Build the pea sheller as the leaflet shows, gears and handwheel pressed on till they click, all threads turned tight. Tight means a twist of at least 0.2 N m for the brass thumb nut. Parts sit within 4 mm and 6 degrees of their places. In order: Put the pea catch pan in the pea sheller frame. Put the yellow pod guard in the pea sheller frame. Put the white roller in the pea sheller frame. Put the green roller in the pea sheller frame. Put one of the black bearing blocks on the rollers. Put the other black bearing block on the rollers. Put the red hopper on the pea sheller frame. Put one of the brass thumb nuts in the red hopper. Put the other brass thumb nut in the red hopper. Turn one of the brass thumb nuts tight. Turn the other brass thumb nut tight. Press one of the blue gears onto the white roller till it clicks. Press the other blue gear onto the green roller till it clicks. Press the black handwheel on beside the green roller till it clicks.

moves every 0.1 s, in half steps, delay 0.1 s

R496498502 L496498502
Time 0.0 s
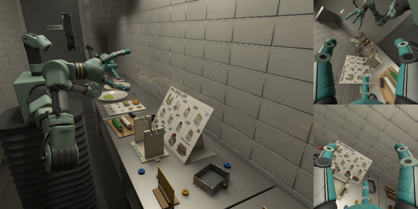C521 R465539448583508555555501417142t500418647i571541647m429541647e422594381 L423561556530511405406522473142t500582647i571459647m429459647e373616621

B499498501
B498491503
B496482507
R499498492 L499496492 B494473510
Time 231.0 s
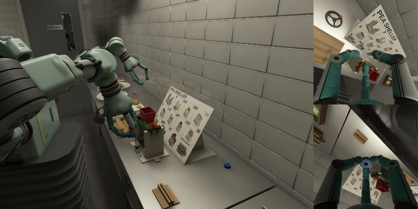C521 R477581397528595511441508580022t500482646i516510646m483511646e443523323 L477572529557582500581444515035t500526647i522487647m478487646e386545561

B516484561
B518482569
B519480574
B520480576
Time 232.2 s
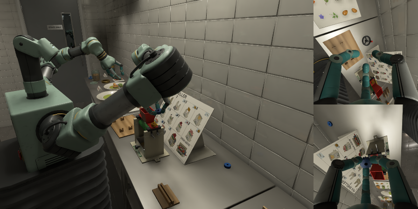C521 R501582444519596523410508542022t500482646i516510646m483511646e505523362 L437572560550582527565444552035t500526647i522487647m478487646e340545543

hold
hold
hold
hold
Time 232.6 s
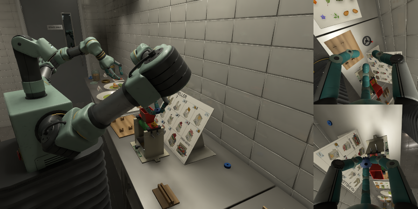C521 R500581444519595523410508542022t500482646i516510646m483511646e505523362 L436572559550582527564444552035t500526647i522487647m478487646e340545543

hold
hold
hold
Ri474485483m526485483
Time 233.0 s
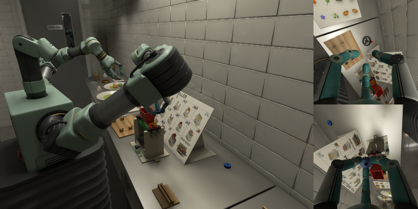C521 R500582444519596523410508542022t500482646i516510646m483511646e505523362 L437572560550582527565444552035t500526647i522487647m478487646e340545543

hold
hold
R502500497506504505500
R504504495514508508500
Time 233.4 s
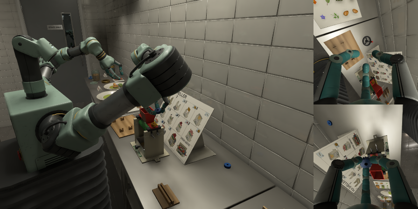C521 R500582444519595523410508542022t500482646i516510646m483511646e505523362 L437572560550582527564444552035t500526647i522487647m478487646e340545543

R509514492527516518500
R513526490536524525500
R514538488544530535500
R514546488546530539500
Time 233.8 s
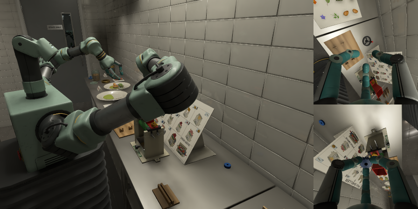C521 R502585444511592537415490552022t500482646i516510646m483511646e508531355 L437572560550582527564444552035t500526647i522487647m478487646e340545543

R511550488546530545500
R510550490545530546500
R508550493543528550500
R506550495542526551500
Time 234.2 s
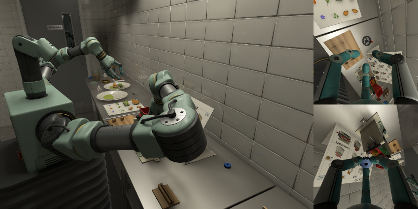C521 R504593443497580560433454558022t500482646i516510646m483511646e511551339 L437572559550582527565444552035t500526647i522487647m478487646e340545543

R505552496539522554500
R505552496540520557500
R504552501536516559500
R505552504534514561500
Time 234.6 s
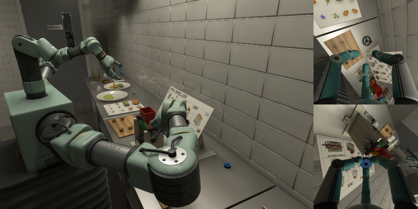C521 R504602443482560578463422551022t500482646i516510646m483511646e508567328 L437572559550582527564444552035t500526647i522487647m478487646e340545543

R502550507532510561500
R503550510532510561500
R499546514529506562500
R496546519528502563500
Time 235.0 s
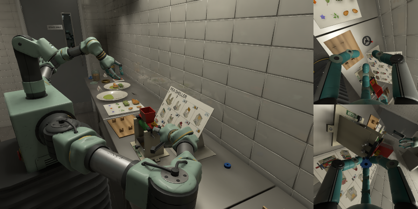C521 R505611445469535589498407536022t500482646i516510646m483511646e507576325 L437572559550582527565444552035t500526647i522487647m478487646e340545543

R495542524526498565500
R492536527524496561500e520568547
R493526522521496548500
R492514517515496534500
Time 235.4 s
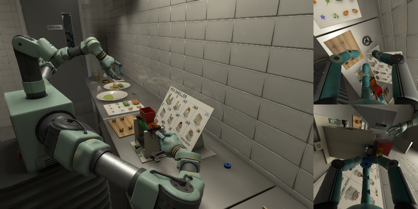C521 R504618449460508591533409523022t500482646i516510646m483511646e509588330 L437572559550582527565444552035t500526647i522487647m478487646e340545543

R493506510508498519500
R495500504t500518491m527485482
hold
hold
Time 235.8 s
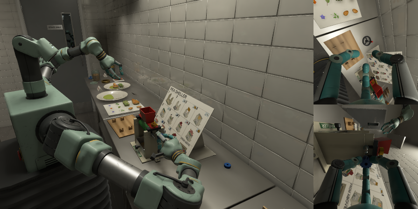C521 R503620451459499591544412519022t500482646i516510646m483511646e510594334 L437572559550582527565444552035t500526647i522487647m478487646e340545543

hold
hold
hold
R497498500
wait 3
R497498500502498501500
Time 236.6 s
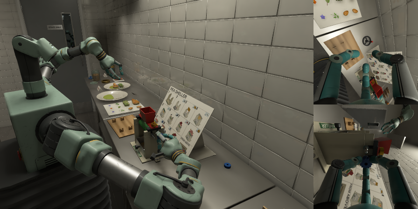C521 R503620451459499591544412519022t500482646i517510646m483511646e510594334 L437572559550582527565444552035t500526647i522487647m478487646e340545543

R497498500503496502500
R495498504506496502500
R494498508506496502500
R492498511
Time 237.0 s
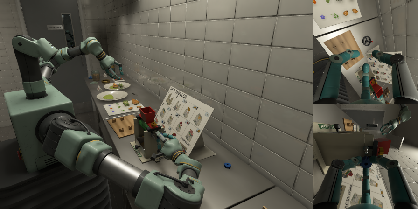C521 R503620451457496590544412518022t500482646i517510646m483511646e511594335 L437572559550582527565444552035t500526647i522487647m478487646e340545543

R493498512502498501500
R494498508
R495498504i473486483m526484483
hold
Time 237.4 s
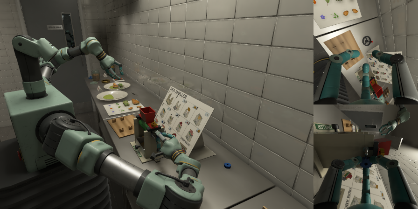C521 R502620453456495590545412517022t500482646i517510646m483511646e511596337 L437572559550582527565444552035t500526647i522487647m478487646e340545543

hold
hold
R496498502t500522488i470483478m531483478
R495498506502498501500t500531480i462478466m539478466
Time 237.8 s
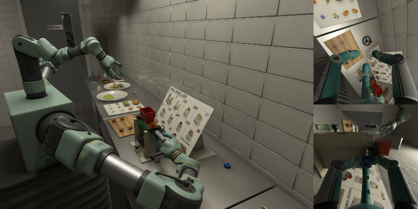C521 R502620453456495590545412517022t500482646i516510646m483510646e511596337 L437572559550582527565444552035t500526647i522487647m478487646e340545543

R490498513t500532479i461478464m540478464
R490496517504498501500
R486496522m540478463
R486496525
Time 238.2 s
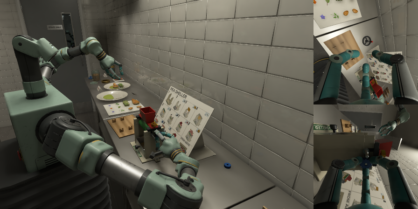C521 R501620456455494589545412516021t500483645i515511645m483510646e512597339 L437572559550582527565444552035t500526647i522487647m478487646e340545543

R483496530500498500500
R479496534i462476464m539478465
R477496538t500532478i462476465m538477466
R476496539
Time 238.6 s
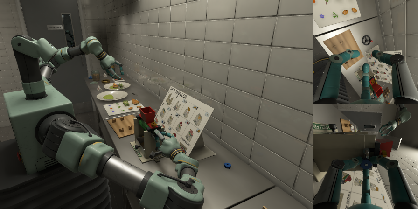C521 R501620457455493589545412516021t500483645i516510645m484511644e512598341 L438572558550582528565444551035t500526647i522487647m478487646e341545543

R477494538
hold
R494498508498500499500 B500500500
hold
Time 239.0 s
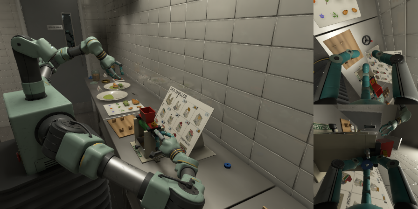C521 R501620457455493589545412516021t500484644i517511645m485512644e513598342 L438572558550582528565444551035t500526647i522487647m478487646e340546543

hold
hold
hold
R492498511
